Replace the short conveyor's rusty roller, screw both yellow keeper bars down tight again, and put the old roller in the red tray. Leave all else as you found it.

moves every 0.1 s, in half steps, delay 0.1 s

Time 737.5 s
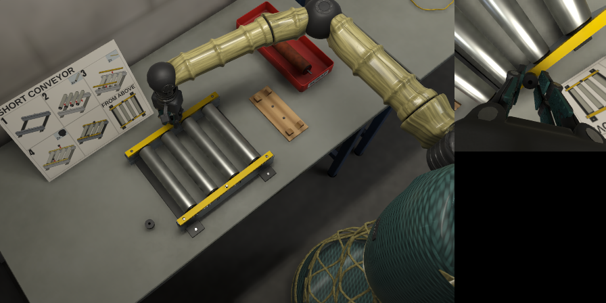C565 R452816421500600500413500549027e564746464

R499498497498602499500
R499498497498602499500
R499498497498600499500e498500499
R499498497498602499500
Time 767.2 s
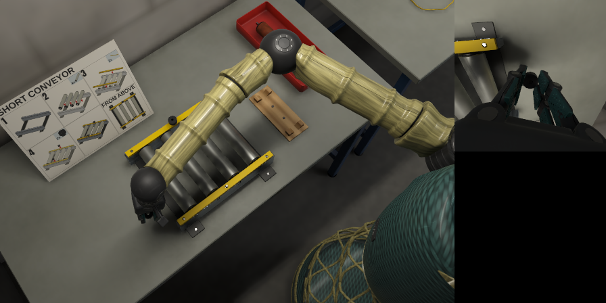C565 R444807342478597500414480454024e536733431

R594482540525406524500e576474594
R600492542529410518500e576476584
R603498541530412506500
R603500541531414494500
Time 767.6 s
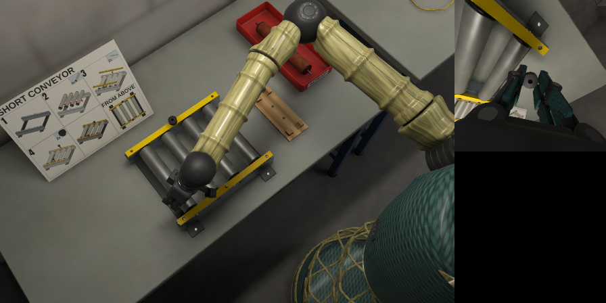C565 R465804351464593498468486406024e552727450

R598506541530416482500
R597508539526418472500e544486535
R593508537521418466500e537498530
R589510537516420462500e529502525
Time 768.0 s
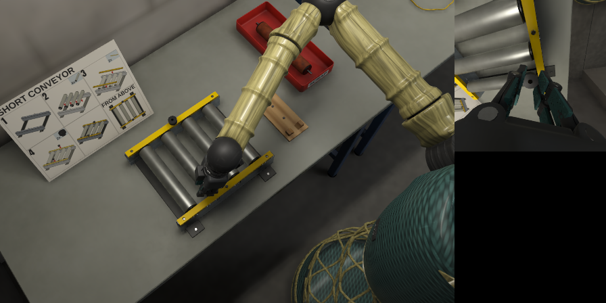C565 R486805360481598498530504405024e563724459

R567520529510434468500
R542530517507452476500
R520534506504472483500
R504530501
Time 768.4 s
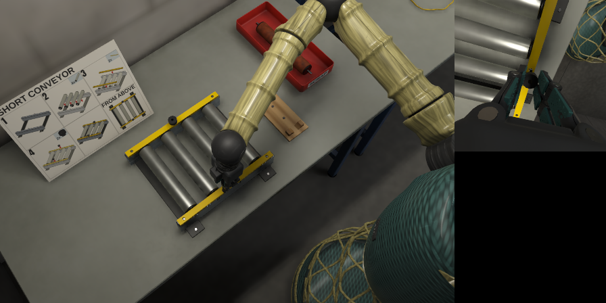C565 R497811365499600500564500423024e565726461

R500520500
hold
hold
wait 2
R500502500
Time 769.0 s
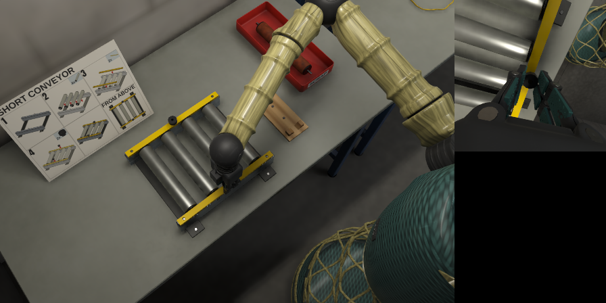C565 R497813365500600500564500423024e564728461

R500506500
R500510500
R500510500
R500508500
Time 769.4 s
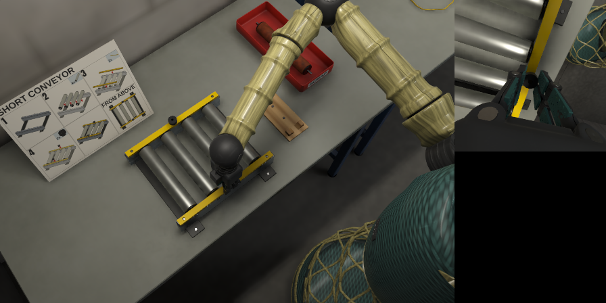C565 R497815365500600500564500423024e564728461

R500508500
hold
hold
R499504497499542502500
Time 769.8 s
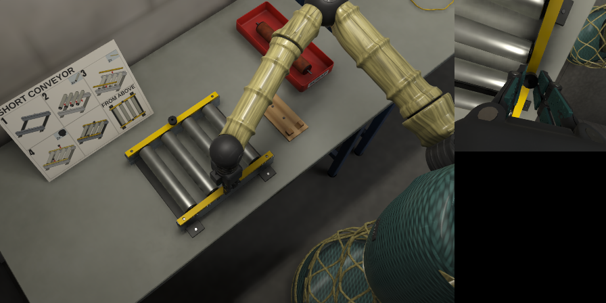C565 R497815365500600500564500423024e564729461

R499504497499584502500e502500501
R499504497498598499500
R499504497498602499500
R501504498500602500500
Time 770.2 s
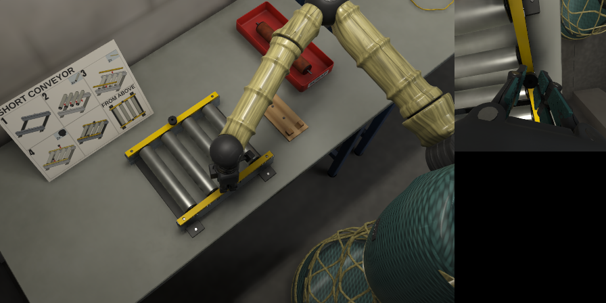C565 R497816365500600500501500400024e564727460

R499504497498602499500e500496500
R499504497497602501500
R501504498497602501500
R499504497497602501500e501494498
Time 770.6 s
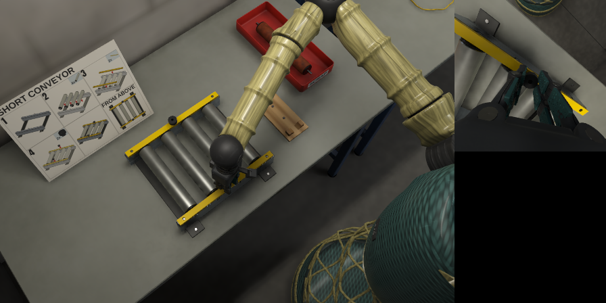C565 R497816365500600501431500427024e564724459

R499504497498602499500
R499504497497604501500
R499504497497602501500e501494498
R499504497497602501500
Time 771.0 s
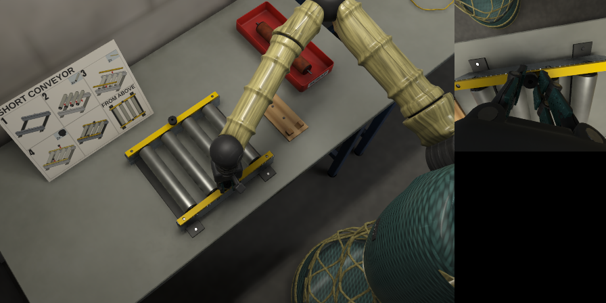C565 R497816365500600501400500495024e564722459

R499504497497602501500
R499504497498602499500e498494496
R499504497500602500500
R499504497500604500500
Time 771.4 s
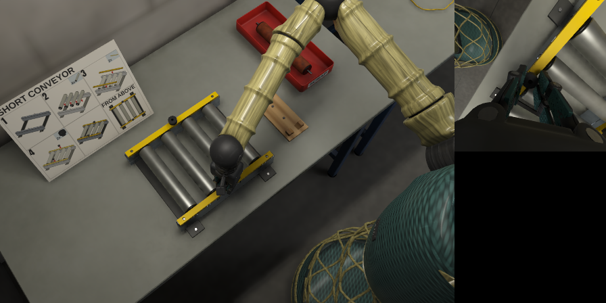C565 R497816365500600501425500566024e563719458

R499504497498602499500e499490497
R499504497497602501500
R499504497497602501500
R499504497498602499500e499488494
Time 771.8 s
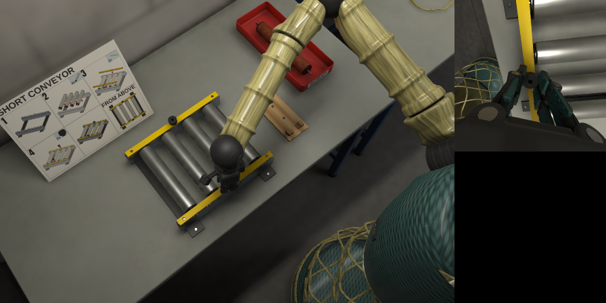C565 R497816365500600500491500600024e563716456

R499504497498602499500
R499504497497604501500
R499504497497602501500e501488496
R499504497497602501500
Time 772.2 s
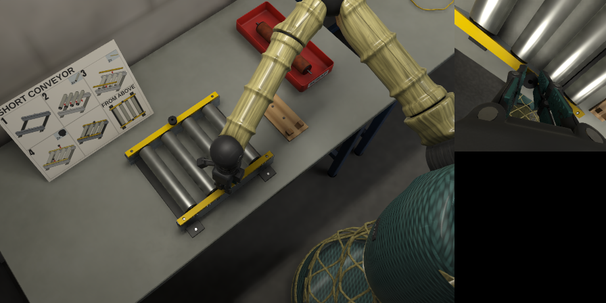C565 R497816365500600501563499578024e563712455

R499504497497602501500
R499504497497602501500e500486493
R499504497497602501500
R499504497497602501500
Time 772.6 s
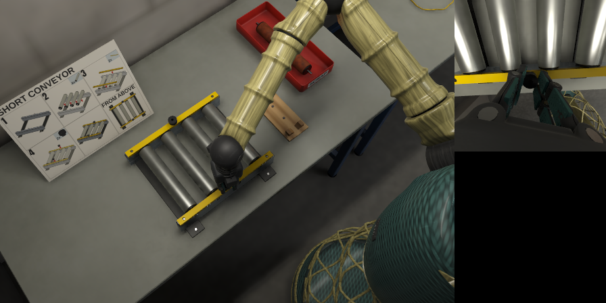C565 R497816365500600500599500513024e563708453

R499504497500594500500e498484492
R499504497500556500500
hold
hold
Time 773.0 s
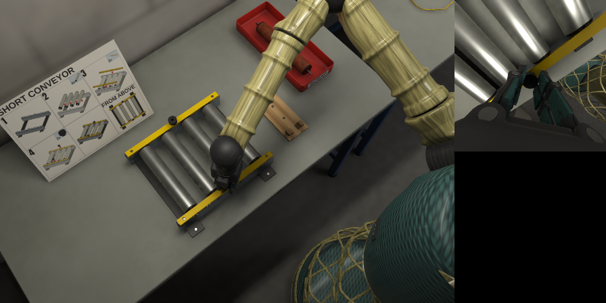C565 R497816365500600501595500469024e563705451

R498500499500500500500
hold
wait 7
R500502500500458500514
R500504500500414500500
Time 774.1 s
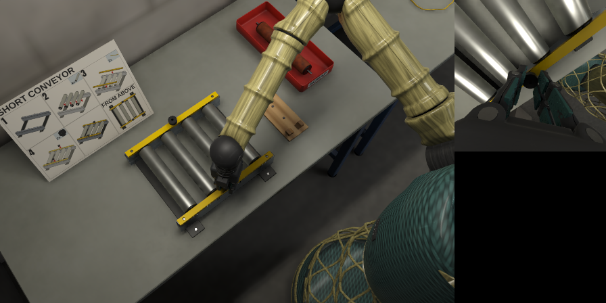C565 R497816365500600501598500481031e563706452

R500502500500398500500
R501500498500398500500e501526513
R501500498500398500500
R500500500500398500500
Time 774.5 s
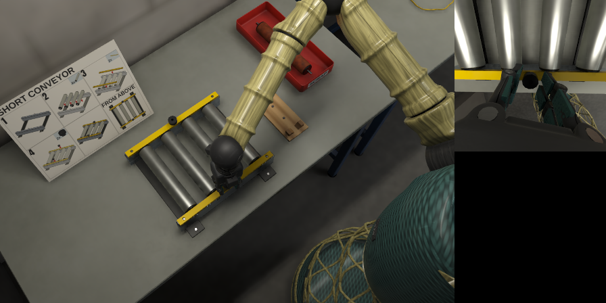C565 R497816365500600500583500555039e563711454

R500500500500396500500
R500500500500398500500e502522511
R500500500501398503500
R500500500501398503500
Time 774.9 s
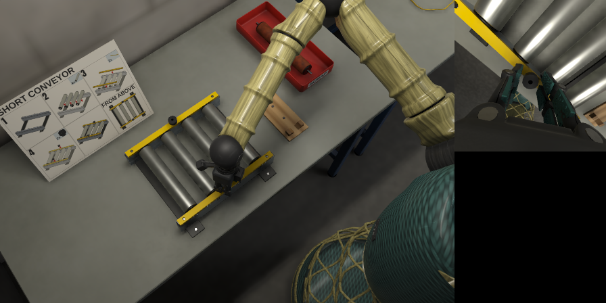C565 R497816365500600500520500598039e564715456

R500500500500398500500
R501498498501396498500e500520507
R499500497502398501500
R500502500502398501500
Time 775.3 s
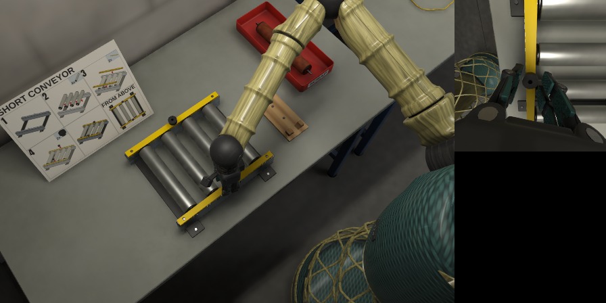C565 R497816365500600500446500584039e564719458

R500500500500398500500
R500498500500396500500e503518509
R500500500500396500500
R500500500502398501500
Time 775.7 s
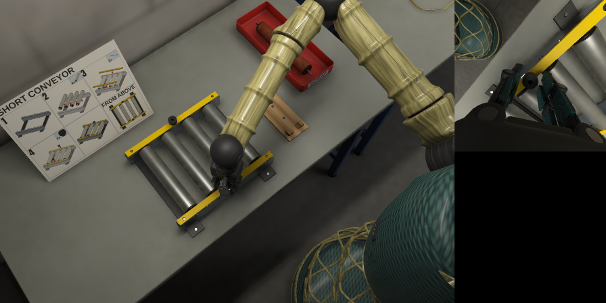C565 R497816365500600500402500521039e564722459

R501500498502398501500
R501498498500398500500e501518506
R500500500500398500500
R500500500500398500500
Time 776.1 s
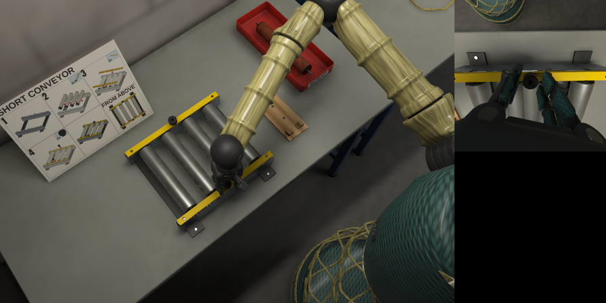C565 R497816365500600500415500447039e564725460

R501500498502396501500
R499500497502398501500
R500500500502398501500e499512502
R500500500502398501500
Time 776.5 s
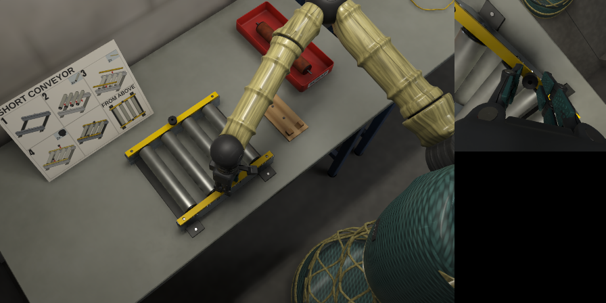C565 R497816365500600500477500403039e564727460

R500500500500396500500
R499498497500436500461e499510502
R498500499500518500500
R500502500500580500500
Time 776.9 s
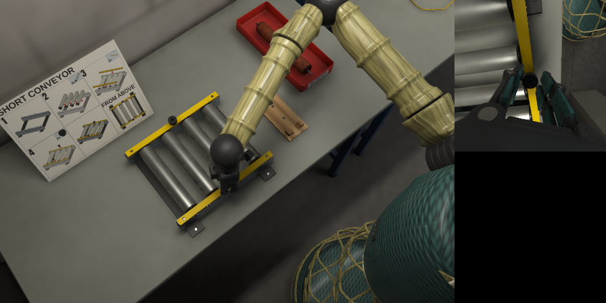C565 R497816365500600500514500401026e564728461

R500502500500600500500e499492497
R500502500498602499500
R500502500498604499500
R500502500500604500500e499492497
